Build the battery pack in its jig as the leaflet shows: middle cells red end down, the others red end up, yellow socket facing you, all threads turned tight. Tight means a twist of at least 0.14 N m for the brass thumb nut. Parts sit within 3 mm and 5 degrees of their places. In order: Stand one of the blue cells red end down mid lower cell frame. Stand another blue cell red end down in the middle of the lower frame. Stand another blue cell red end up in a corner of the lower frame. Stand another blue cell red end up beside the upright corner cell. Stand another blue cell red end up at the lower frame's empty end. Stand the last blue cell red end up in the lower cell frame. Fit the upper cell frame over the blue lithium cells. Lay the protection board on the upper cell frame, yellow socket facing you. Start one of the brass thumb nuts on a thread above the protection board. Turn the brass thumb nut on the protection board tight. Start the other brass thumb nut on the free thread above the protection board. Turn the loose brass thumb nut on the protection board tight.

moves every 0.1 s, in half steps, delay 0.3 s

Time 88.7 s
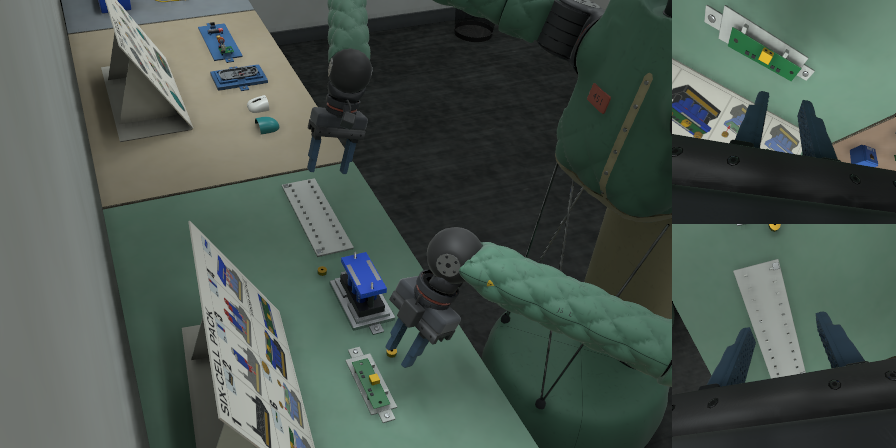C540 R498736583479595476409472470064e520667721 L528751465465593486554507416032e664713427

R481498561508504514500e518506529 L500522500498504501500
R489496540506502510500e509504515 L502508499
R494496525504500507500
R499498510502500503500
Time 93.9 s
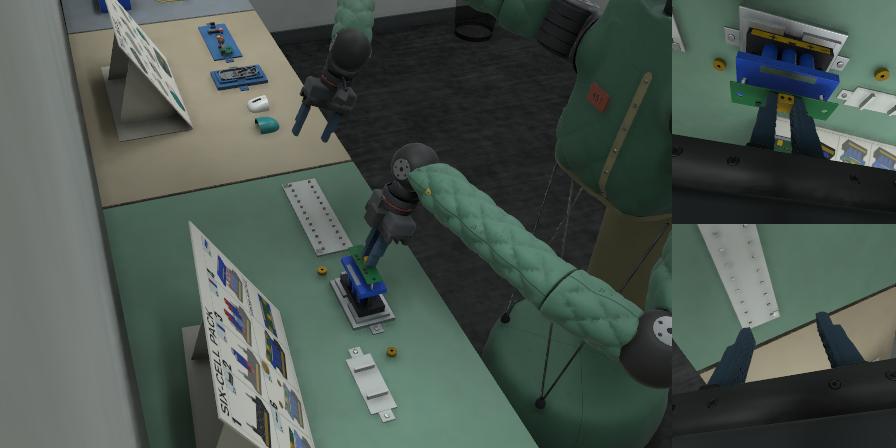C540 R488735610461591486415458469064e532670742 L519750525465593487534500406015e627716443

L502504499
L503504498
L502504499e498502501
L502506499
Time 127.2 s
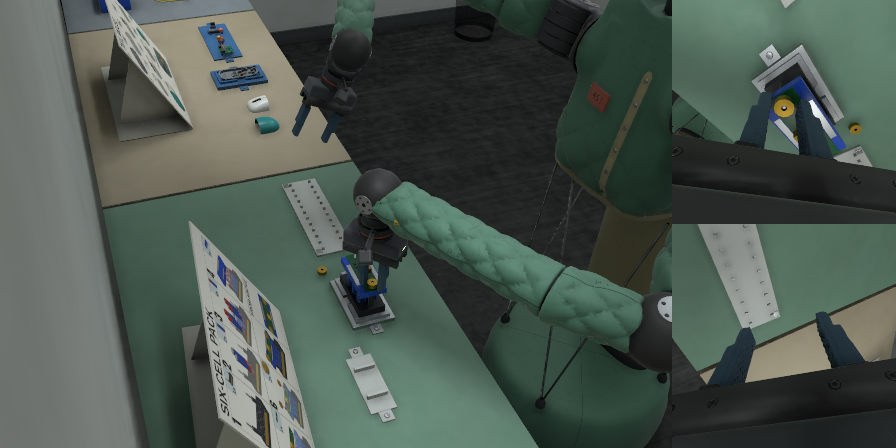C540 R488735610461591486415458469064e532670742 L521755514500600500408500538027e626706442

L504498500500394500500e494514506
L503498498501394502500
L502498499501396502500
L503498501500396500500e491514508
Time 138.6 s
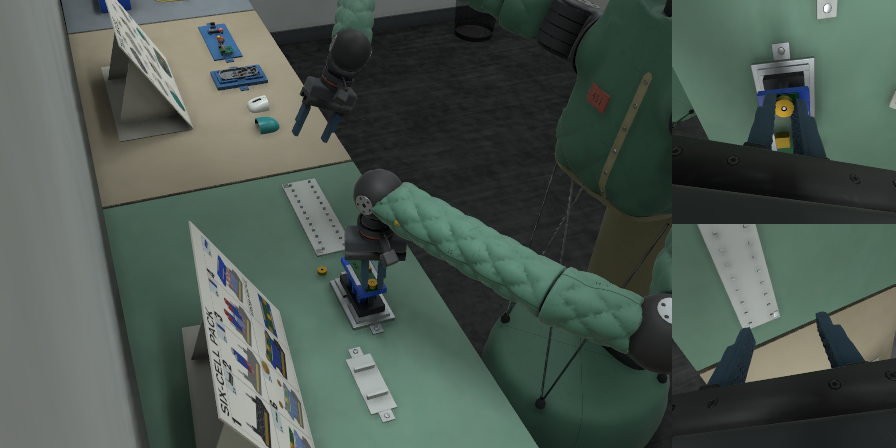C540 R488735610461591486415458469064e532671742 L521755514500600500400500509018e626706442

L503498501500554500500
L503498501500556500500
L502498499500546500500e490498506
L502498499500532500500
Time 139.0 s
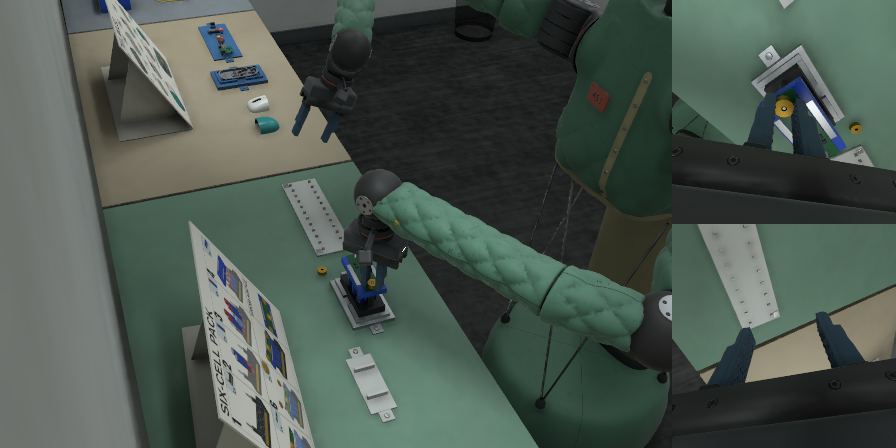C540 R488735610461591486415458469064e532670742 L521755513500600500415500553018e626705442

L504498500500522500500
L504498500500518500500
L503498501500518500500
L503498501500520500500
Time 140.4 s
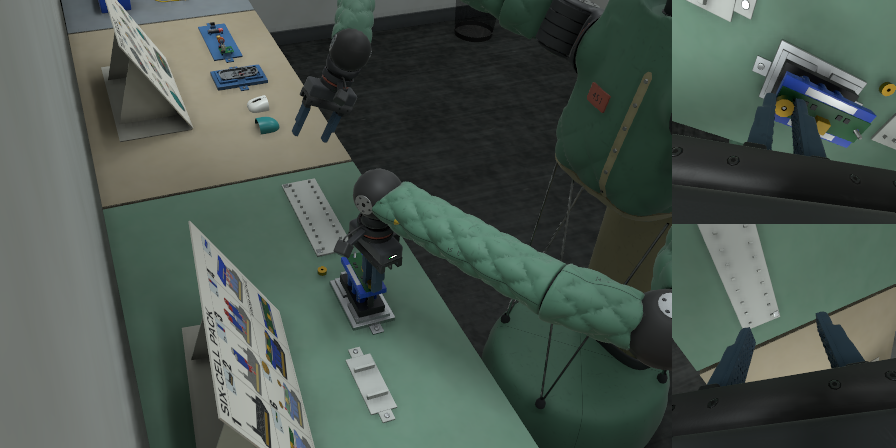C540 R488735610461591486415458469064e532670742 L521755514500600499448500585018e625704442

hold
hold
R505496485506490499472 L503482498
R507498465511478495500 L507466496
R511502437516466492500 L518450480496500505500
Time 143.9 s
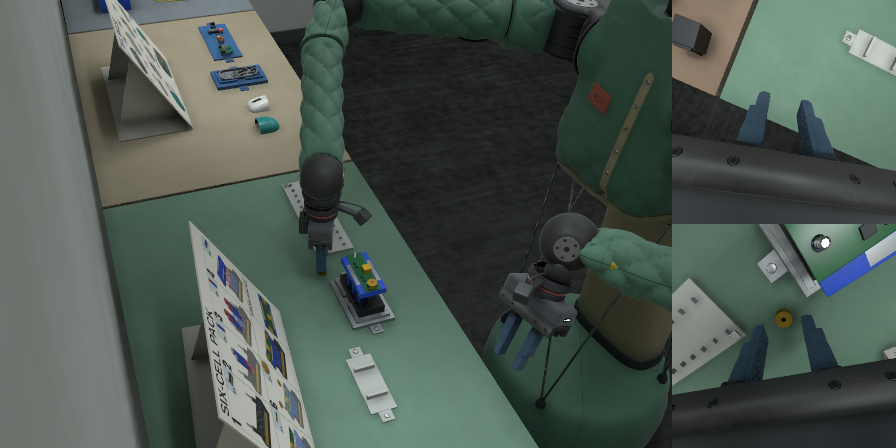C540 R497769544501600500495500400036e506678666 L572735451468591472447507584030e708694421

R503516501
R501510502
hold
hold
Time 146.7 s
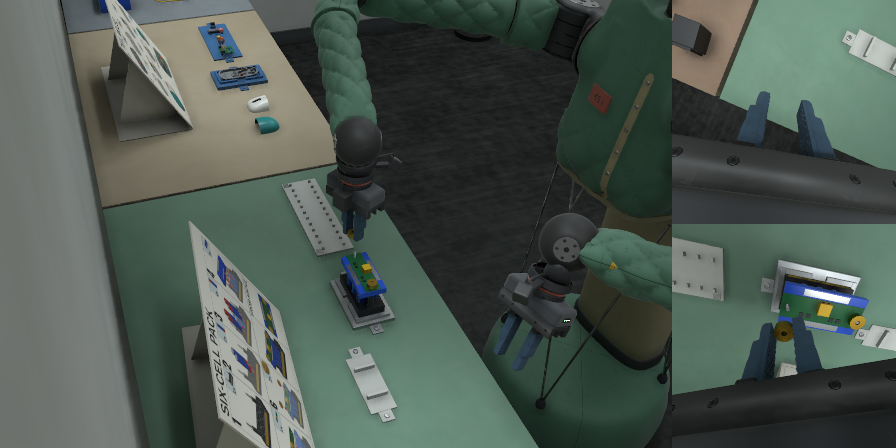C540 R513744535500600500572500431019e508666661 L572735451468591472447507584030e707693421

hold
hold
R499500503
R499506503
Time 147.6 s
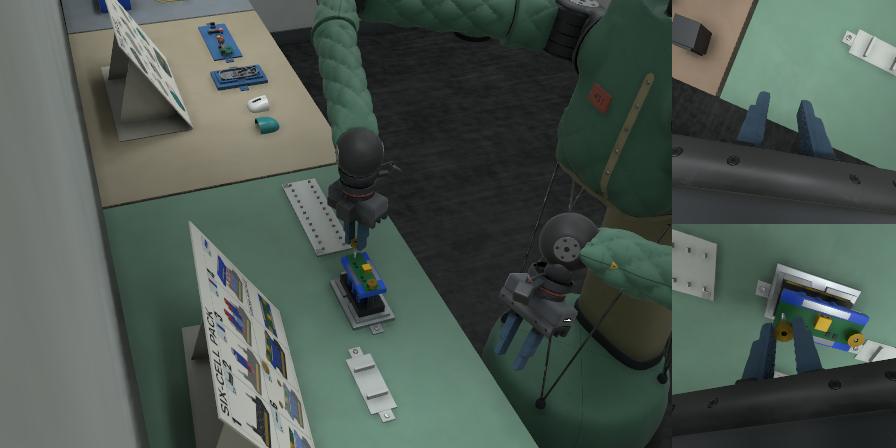C540 R514749535500600500577500436019e507670660 L572735451468591472447507584030e707693421

R502508503
R499506503
R499504503
R501504502
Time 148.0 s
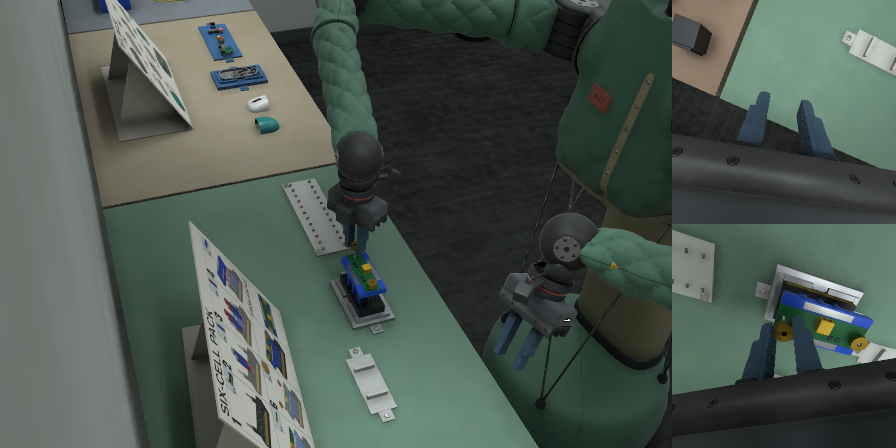C540 R514751535500600500577500436019e507671660 L572735451468591472447507584030e707693421

R501506502
R501508502
R501508502
hold
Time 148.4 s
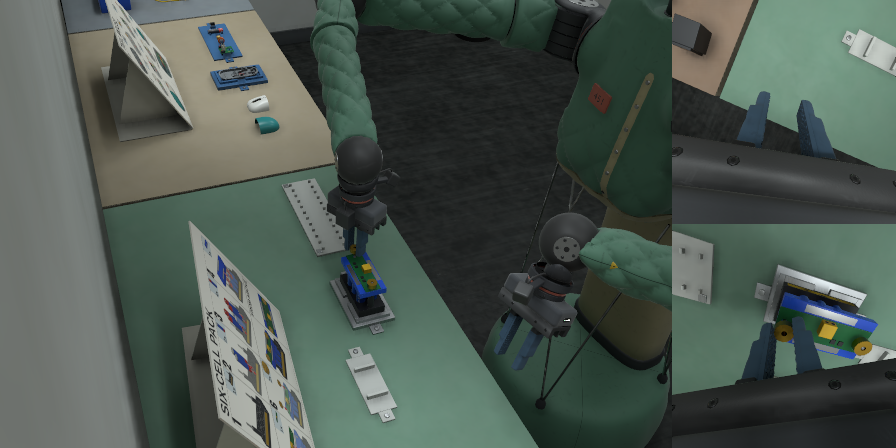C540 R513753535500600500577500436019e507672659 L572735451468591472447507584030e707693421

R502500503
R501496502
hold
hold
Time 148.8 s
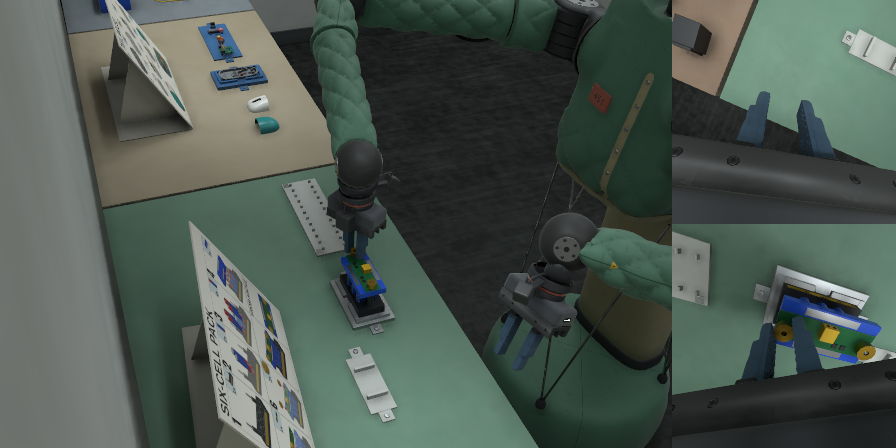C540 R513755535500600500576500436019e507673659 L572735451468591472447507584030e707693421

hold
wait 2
R502498503498546501500
R502498503498590501500
R501498502500604500500e501496490
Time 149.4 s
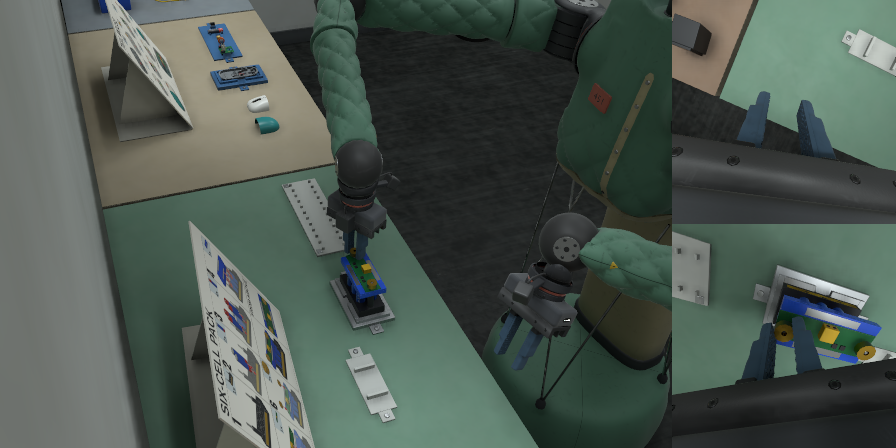C540 R513755535500600500576500436019e507673659 L572735451468591472447507584030e707693421

R499498503500604500500
R499498503500606500500
R499498503500606500500e502494487
R499498503500604500500
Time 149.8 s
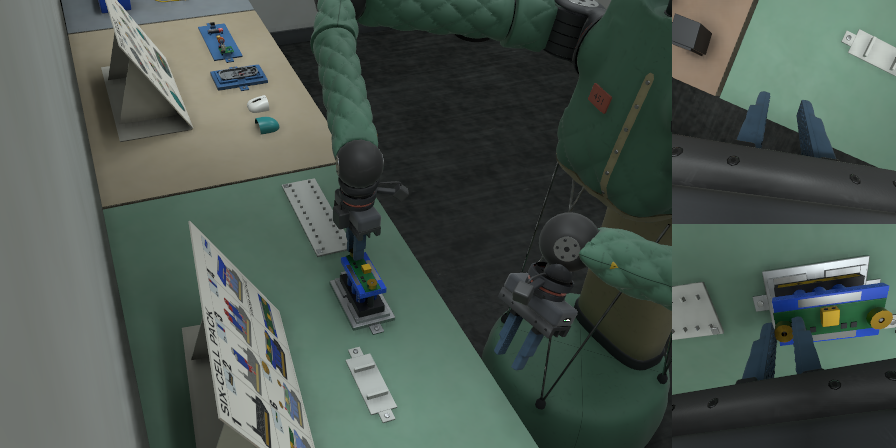C540 R514755535500600500533500406018e507672659 L572735451468591472447507584030e708693421

R499498503500606500500
R500498504500608500500e502494487
R500498504500606500500
R500498504500604500500
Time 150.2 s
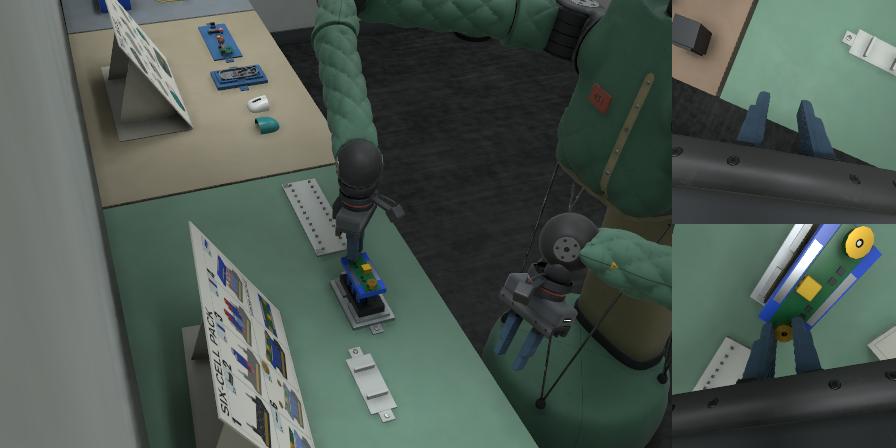C540 R514755535500600500455500410018e507669658 L572735451468591472447507584030e707693421

R500498504500606500500e502492485
R500498504500606500500
R500498504500606500500
R500498504500606500500e503492482
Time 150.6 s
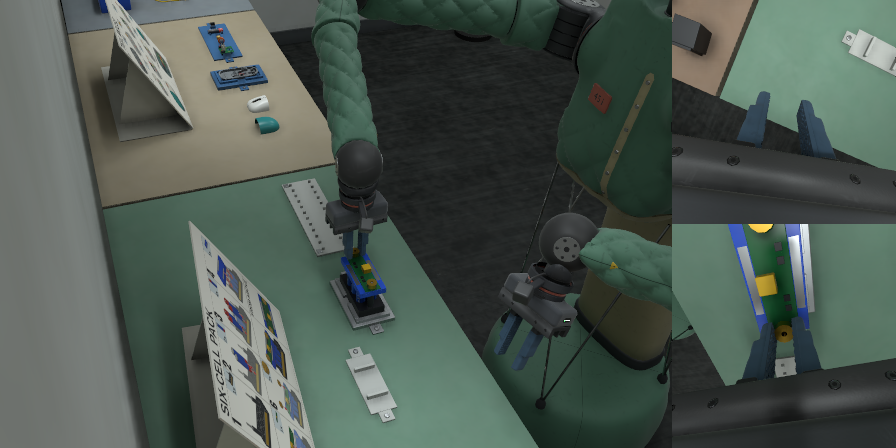C540 R513755535500600500404500471018e508667658 L572735451468591472447507584030e707693421

R502498503500608500500
R502498503500606500500
R502498503500604500500e505488481
R502498503502608499500
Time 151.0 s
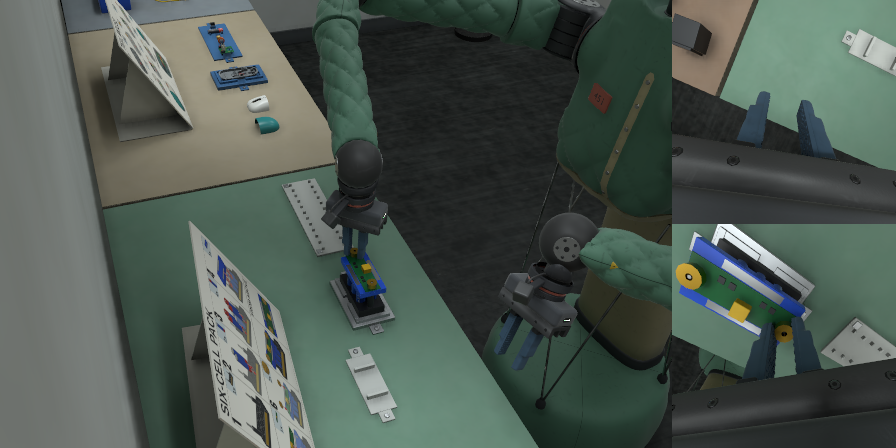C540 R513755535500600499413500548018e508663657 L572735451468591472447507584030e707692421

R502498503502606499500
R502498503500604500500
R502498503500604500500e505486481
R502498503500606500500
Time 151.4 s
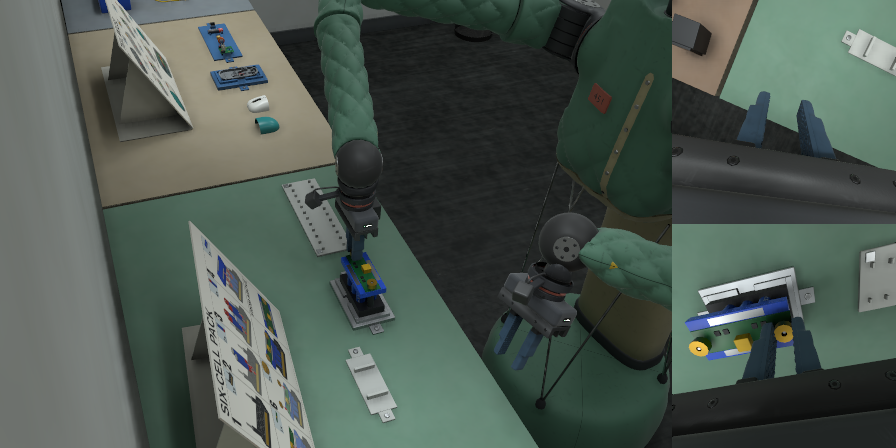C540 R513755535500600500475500597018e510659656 L572735451468591472447507584030e707693421

R501498502500606500500
R501498502500604500500e506486480
R501498502500596500500
R501498502500562500500
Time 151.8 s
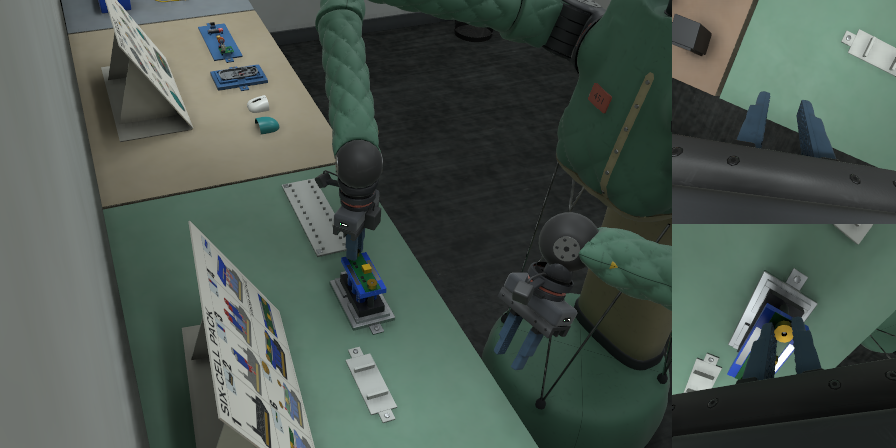C540 R513755535500600500553500585018e511654654 L572735451468591472447507584030e707692421

R499498503500520500500
hold
hold
hold
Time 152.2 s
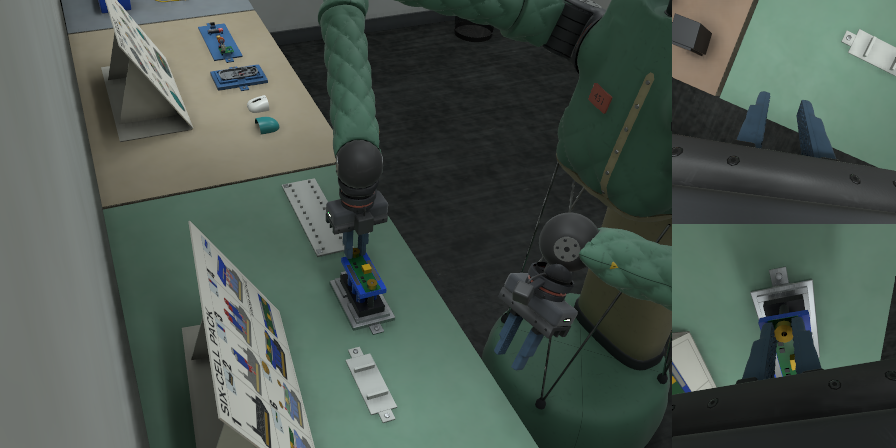C540 R513755535500600500594500535018e512650652 L572735451468591472447507584030e707693421

R501498502500500500510
R501498502500500500509
hold
hold
R502496503498476501500
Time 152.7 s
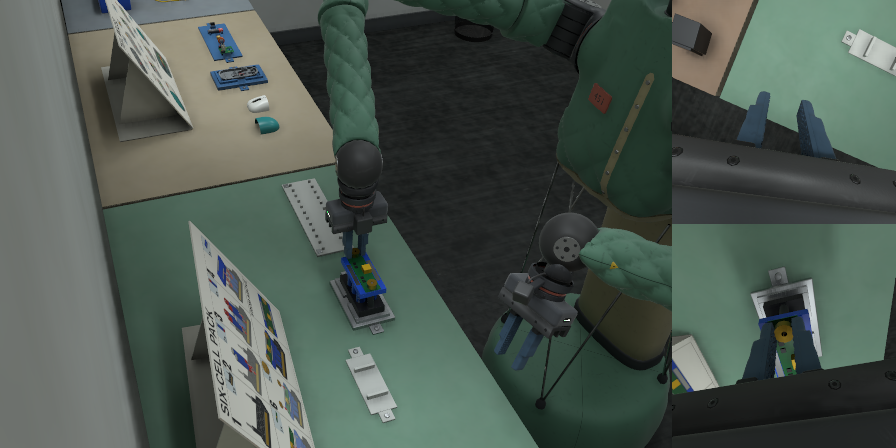C540 R513755535500600500594500534018e512650652 L572735451468591472447507584030e707693421

R502496503498430501500
R500498504500398500500e491532496
R501498502500392500500
R500496500500390500500
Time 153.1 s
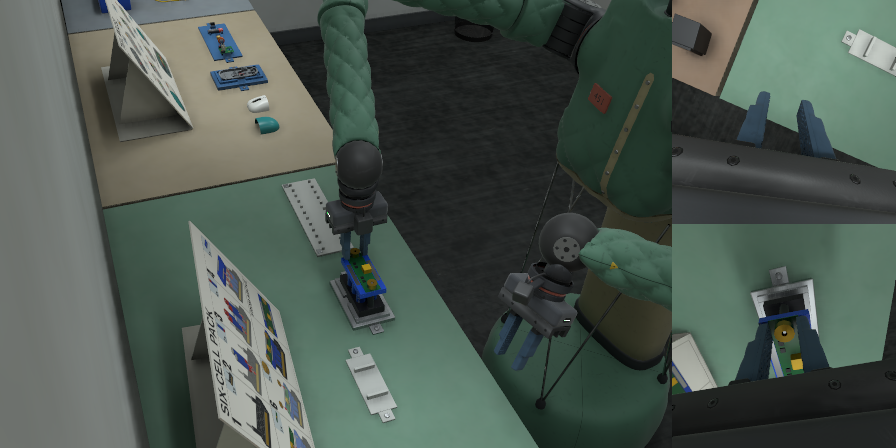C540 R513755535500600500592500540027e512650653 L572735451468591472447507584030e707693421

R501496502500390500500
R502498503500388500500e493528497
R502498503500388500500
R501496502500390500500
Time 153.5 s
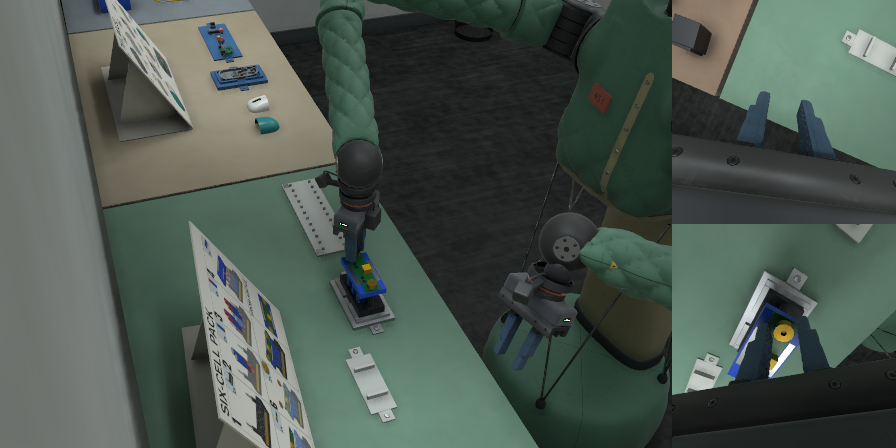C540 R513755535500600500535500594027e510656655 L572735451468591472447507584030e707692421

R501498502498390501500e494528494
R500498504498392501500
R501496502500394500500
R501498502500394500500e495528491
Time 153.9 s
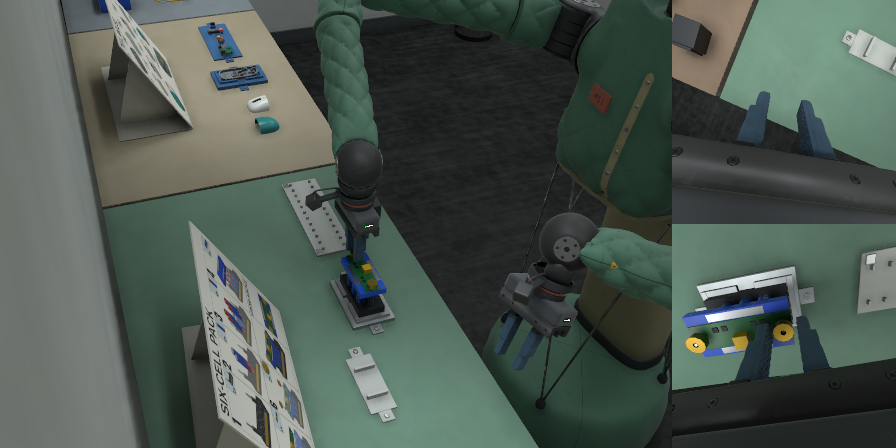C540 R513755535500600500452500588027e509661656 L572735451468591472447507584030e707693421

R501498502500394500500
R502496503500396500500e497518495
R500498504500394500500
R499498503500396500500
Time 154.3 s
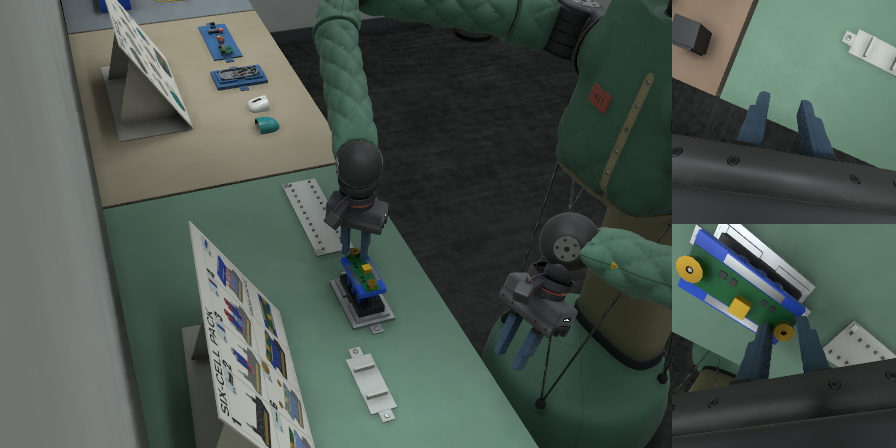C540 R513755535500600500406500534027e508665657 L572735451468591472447507584030e707693421

R501498502500394500500e497524490
R501498502500396500500
R501496502500394500500
R502498503500392500500e498518492
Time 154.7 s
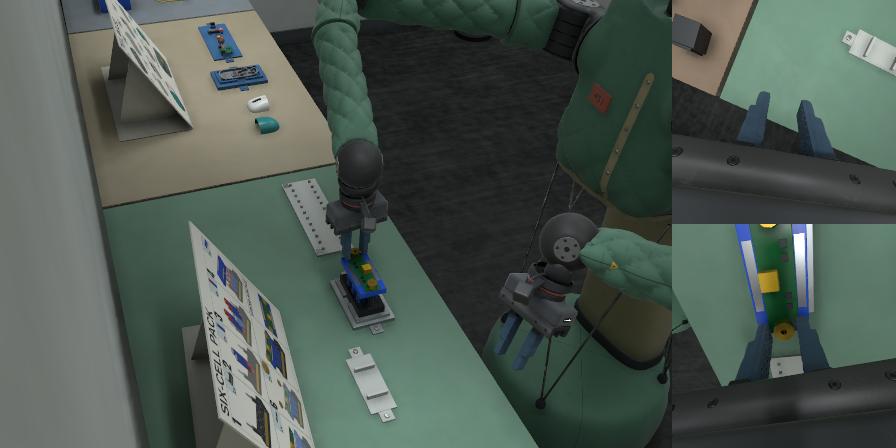C540 R513755535500600500415500447027e508668658 L572735451468591472447507584030e707693421

R502498503500394500500
R501496502500396500500
R499498503500396500500e498520489
R499498503500394500500
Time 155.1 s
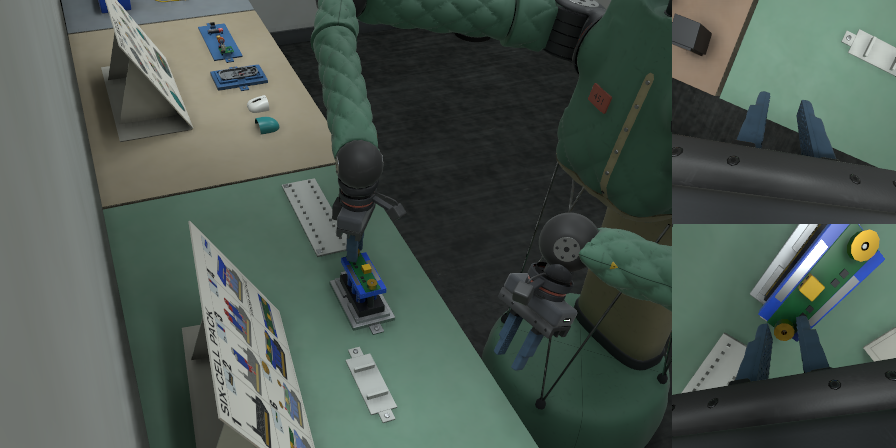C540 R513755535500600500480500402027e507670659 L572735451468591472447507584030e707692421

R501496502500394500500e498518489
R501496502500396500500
R502498503500426500500
R502498503500468500500
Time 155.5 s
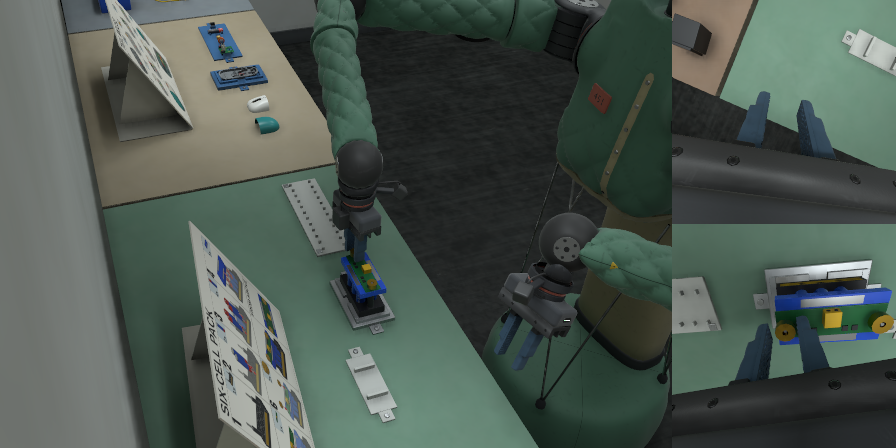C540 R513755535500600500556500417027e507673659 L572735451468591472447507584030e707693421

R501496502
hold
R501498502500502500473
hold
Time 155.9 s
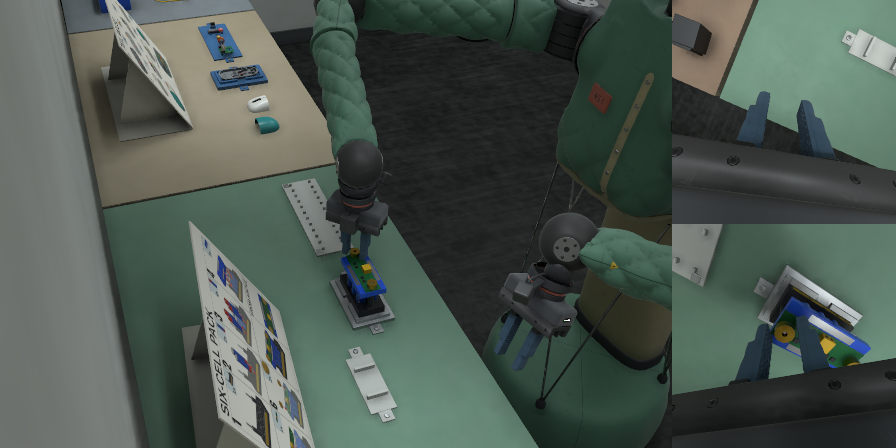C540 R513755535500600500590500457027e506675660 L572735451468591472447507584030e707692421

R499496503500500500500
hold
R502496503
R502496503500532500500e501496490
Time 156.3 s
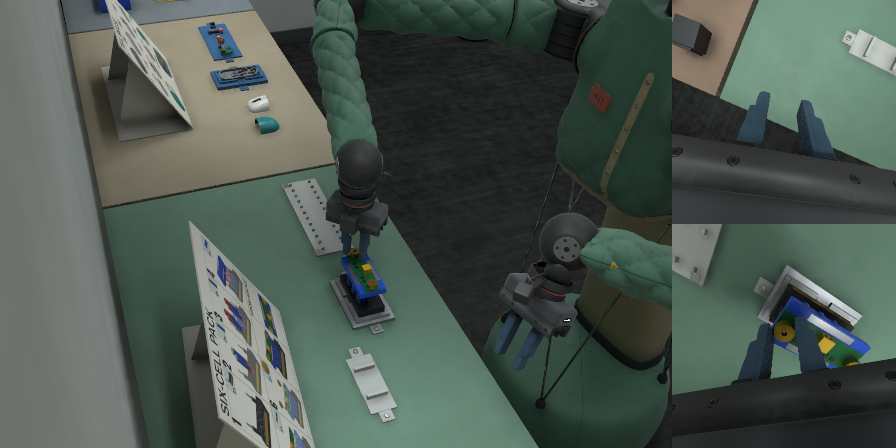C540 R513755535500600500590500457018e506675659 L572735451468591472447507584030e708692421

R502496503500574500500
R501496502500596500500
R501498502500600500500e501500486
R501498502500604500500
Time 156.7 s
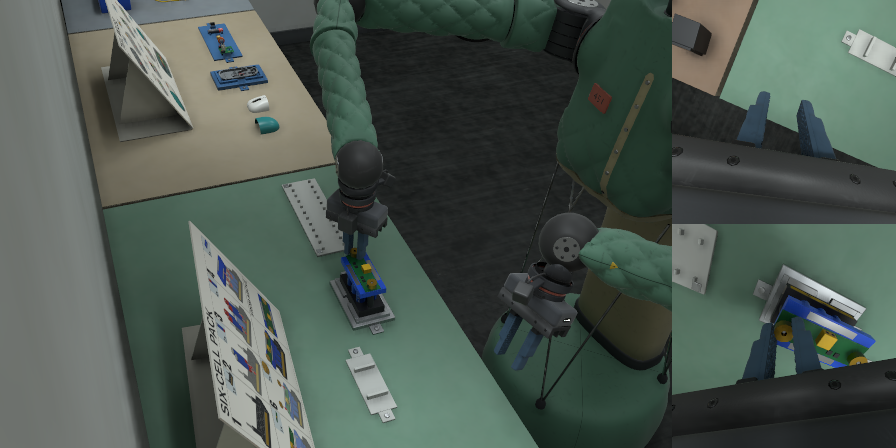C540 R513755535500600500581500441018e507674659 L572735451468591472447507584030e707693421

R503498501498602501500e502496487
R501498502498602501500
R501498502500604500500
R501498502500604500500e501496483
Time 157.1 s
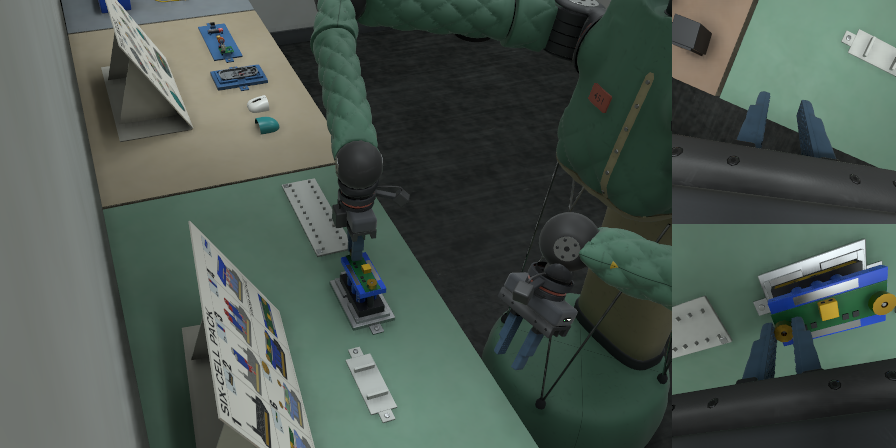C540 R513755535500600500517500402018e507672659 L572735451468591472447507584030e707692421

R501498502500602500500
R501498502500604500500
R501498502500604500500e502496487
R501498502500604500500
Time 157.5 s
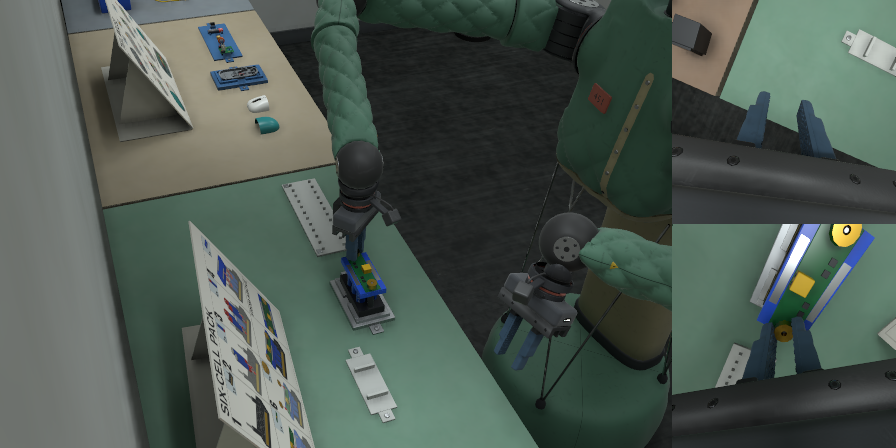C540 R513755535500600500443500418018e507670658 L572735451468591472447507584030e707693421

R501498502500604500500e502492485
R499498503500604500500
R499498503498602501500
R499498503498604501500e503490486
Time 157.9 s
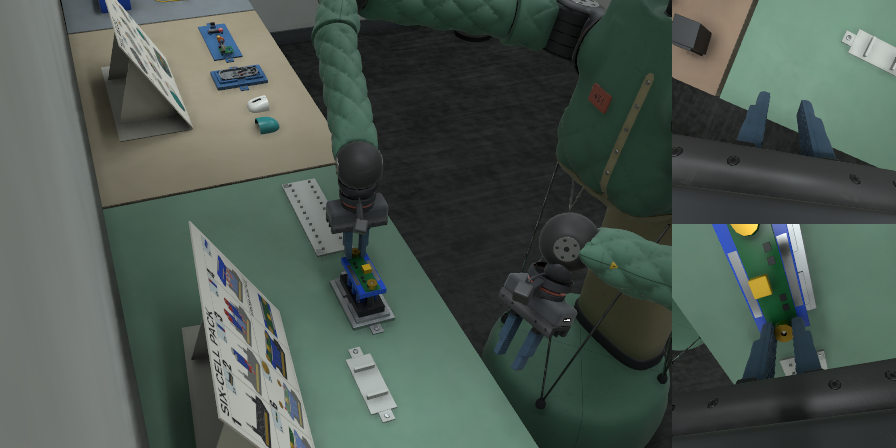C540 R513755535500600500401500483018e508667657 L572735451468591472447507584030e707693421

R499498503500600500500
R499498503500602500500
R499498503500604500500e503492482
R500498504500602500500
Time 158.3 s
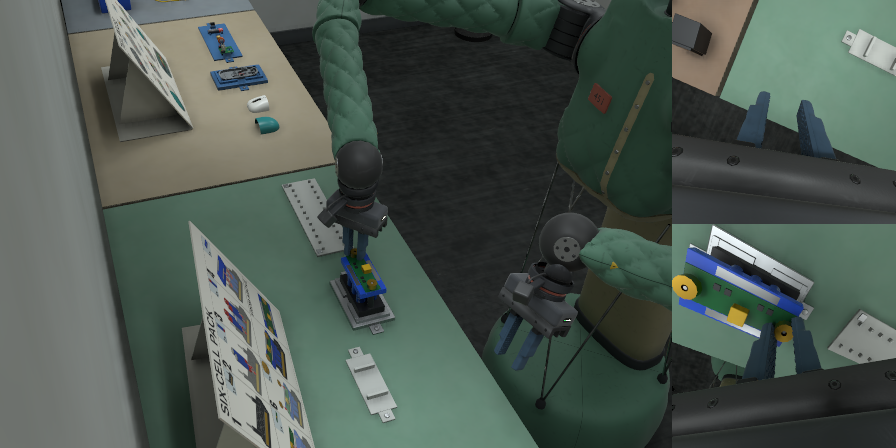C540 R513755535500600500413500549018e508664657 L572735451468591472447507584030e707693421

R500498504500604500500
R500498504500602500500e505488481
R501498502500604500500
R501498502500604500500
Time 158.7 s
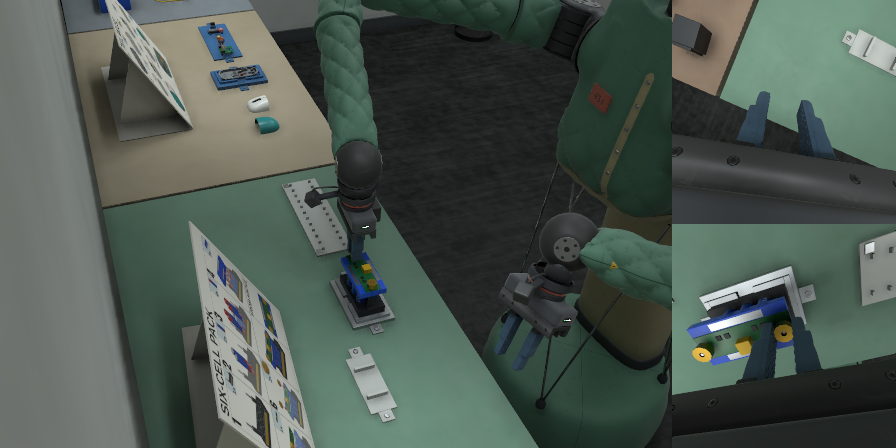C540 R513755535500600500482500598018e509660656 L572735451468591472447507584030e707693421

R500498504500602500500
R500498504500604500500e507482477
R502498503500600500500
R501498502500572500500
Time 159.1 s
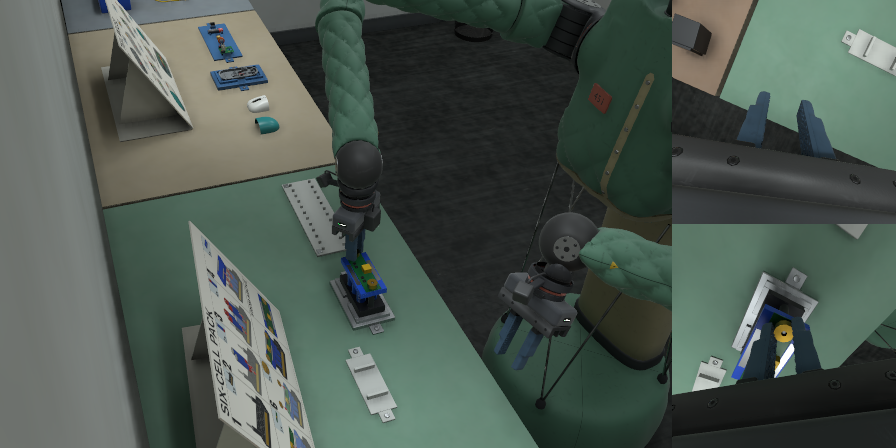C540 R513755535500600499558500582018e511656655 L572735451468591472447507584030e707693421

R501498502500530500500
hold
hold
R501498502500500500510
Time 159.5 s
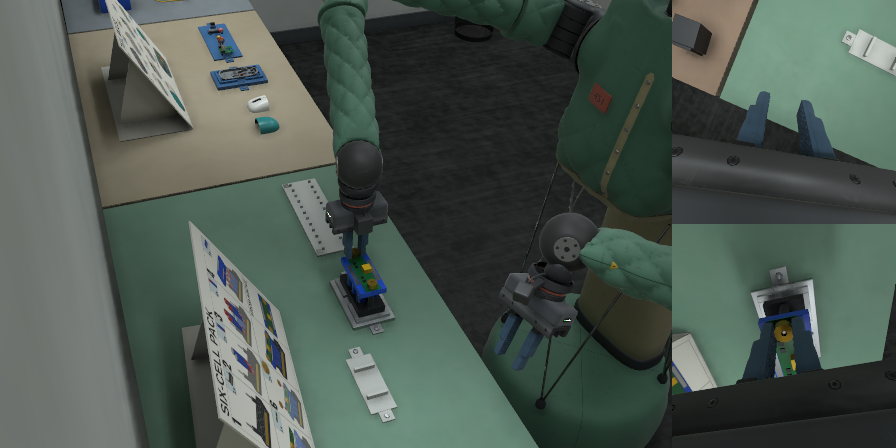C540 R513755535500600499593500536018e512651653 L572735451468591472447507584030e707693421

R501498502500500500509
hold
R500496504
R500496504500486500500
